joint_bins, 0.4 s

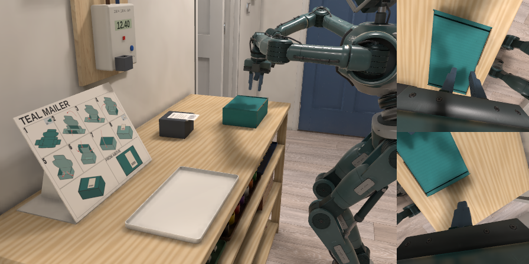R joints 115 42 -120 102 95 -59 -19, 525 -180 155, 29 12 -95, 93 -27 25, 0. L joints 94 11 -91 80 90 -89 -19, 495 -8 148, 7 0 -100, -100 -2 -7, 30. Torso joints 340. Base. Camera 146 1687 556, 32 -88 -34, -94 -34 0

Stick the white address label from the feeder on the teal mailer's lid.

114 82 141 65 164 83 63 0 129 175 125 155 99 142 116 69 128 128 128 128
